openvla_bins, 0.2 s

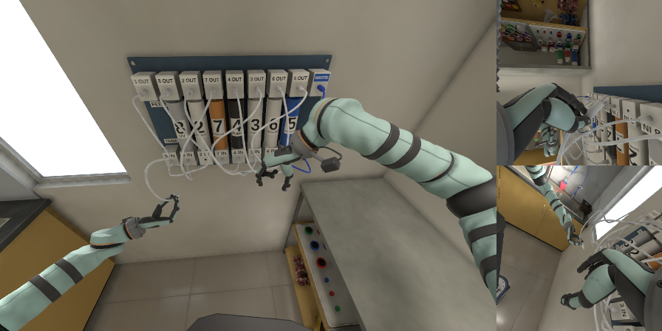R 61 49 421, -2 82 58, -96 -17 20, 32, tips 12 8 104, 13 69 105, 6 37 62. L -254 114 563, 39 -87 31, -84 -47 -26, 0, tips 13 -31 104, 18 -46 105, 4 -41 106. Base. Head 4 38. Camera 1501, 0 -77 -64

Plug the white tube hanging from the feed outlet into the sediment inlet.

128 128 128 128 128 128 101 128 128 128 128 128 128 128 128 128 144 126 134 165 131 117 0 128 128 128 128 128 128 128 128 128 128 128 128 128 128
